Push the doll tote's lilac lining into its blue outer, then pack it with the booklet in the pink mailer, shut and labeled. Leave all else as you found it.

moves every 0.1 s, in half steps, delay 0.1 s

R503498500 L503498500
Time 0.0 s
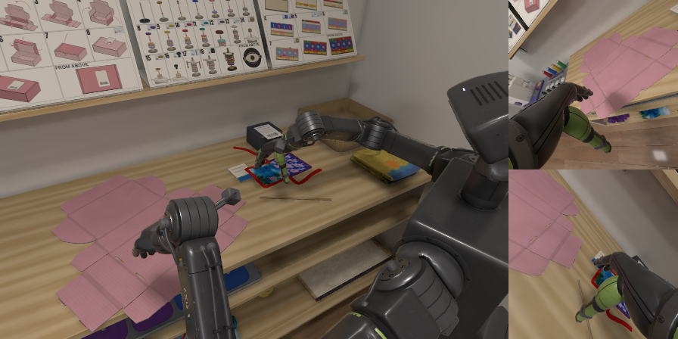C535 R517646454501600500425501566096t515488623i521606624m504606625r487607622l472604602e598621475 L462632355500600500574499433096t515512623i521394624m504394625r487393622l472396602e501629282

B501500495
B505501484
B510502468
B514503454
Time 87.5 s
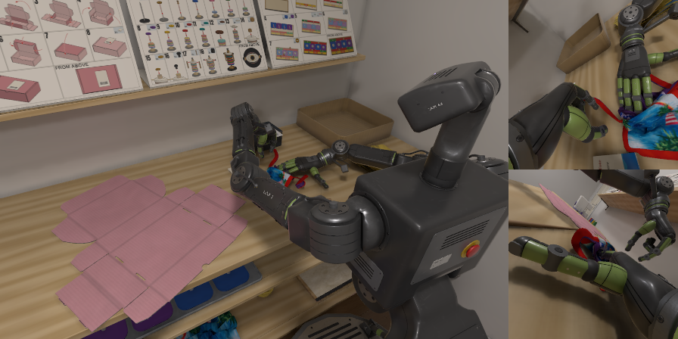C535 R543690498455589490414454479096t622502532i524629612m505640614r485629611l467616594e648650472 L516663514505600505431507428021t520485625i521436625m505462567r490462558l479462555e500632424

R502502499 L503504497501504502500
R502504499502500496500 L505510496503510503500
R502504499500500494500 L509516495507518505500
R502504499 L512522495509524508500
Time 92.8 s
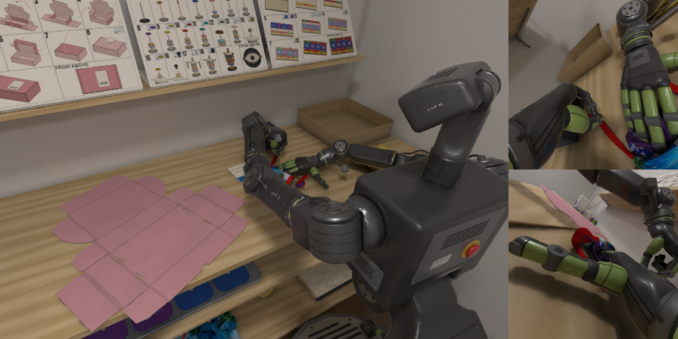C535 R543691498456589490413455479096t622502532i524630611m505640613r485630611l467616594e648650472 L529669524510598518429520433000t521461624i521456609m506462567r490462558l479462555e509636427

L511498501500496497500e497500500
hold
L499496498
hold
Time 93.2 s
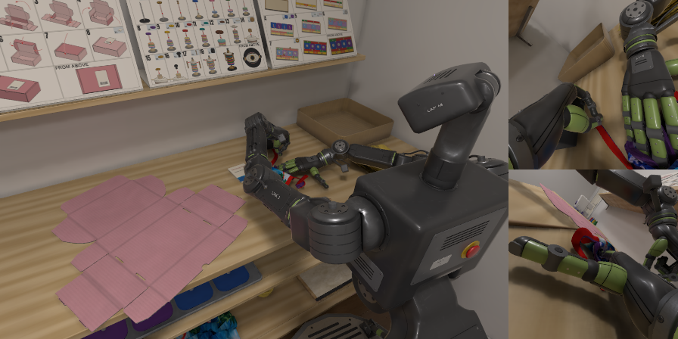C535 R543691498456589490413455479096t622502532i524630611m505640613r485630611l467616594e648650472 L531669524511598518430521431000t521461623i521456608m506462567r490462558l479462555e509636427

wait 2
Lt500496498i499508499
Lt499518501i500493506
Li500491507
Li500488508
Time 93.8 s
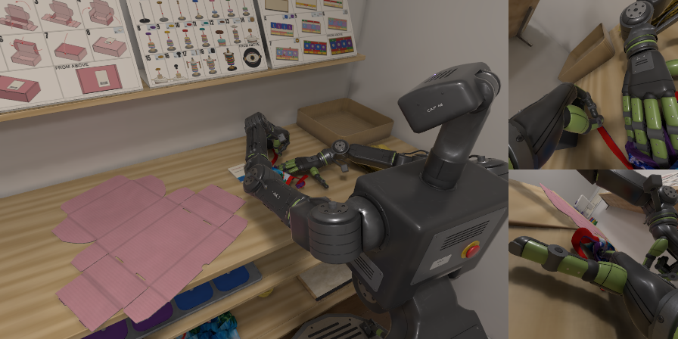C535 R543691498456589490413455479096t622502532i524630611m505641613r485630611l467616594e648650472 L531669525511598518430521431000t521466624i520458610m506462567r490462558l479462555e509636427

Lt500506500i500494505
Li500496504
Li500496504
Li500496504
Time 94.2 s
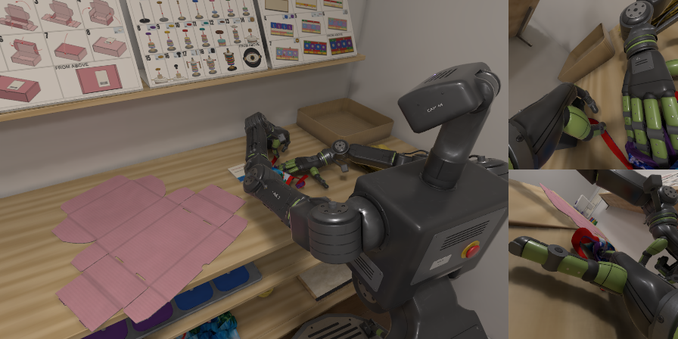C535 R543691498456589490413455479096t622502532i524630611m505641613r485630611l467616594e648650472 L531669525511598518430521431011t521479624i521446619m506462567r490462558l479462555e509636427

Li500495503
Li500495503
Li500494503
hold
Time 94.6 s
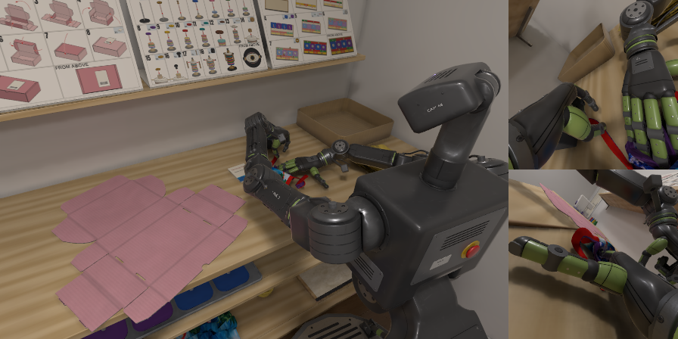C535 R543691498456589490413455479096t622502532i524630611m505641613r485630611l467616594e648650472 L531669525511598518430521431015t521480624i521438624m506462567r490462558l479462555e509636427

L499498496
L494498490500502503500
L486500483498506507500
L475502474495514512500
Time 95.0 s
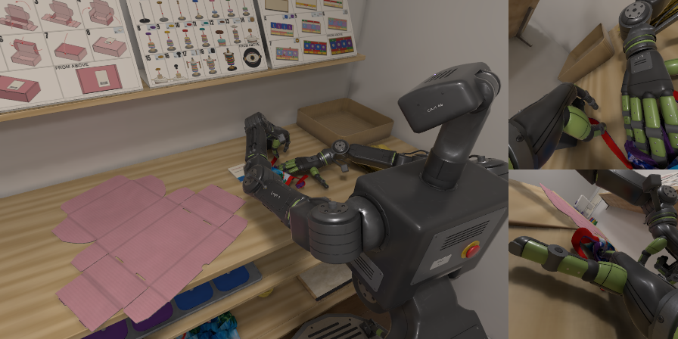C535 R543691498456589490413455479096t622502532i524630611m505641613r485630611l467616594e648650472 L530669523510598518429520432016t521480624i521435625m506462567r490462558l479462555e507637427

L468502465494518515500
L462504458494520518500
L464508457493520519500
L472510466494516515500
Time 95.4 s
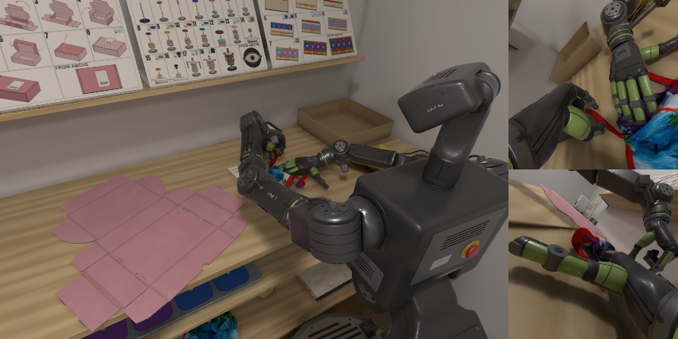C535 R543691498456589490413455479096t622502532i524630611m505640613r485630611l467616594e648650472 L522670516500599513419507442016t521480624i521435625m506462567r490462558l479462555e503636424

L479516476496512511500
L488522486
L496522493498502501500
L499518496
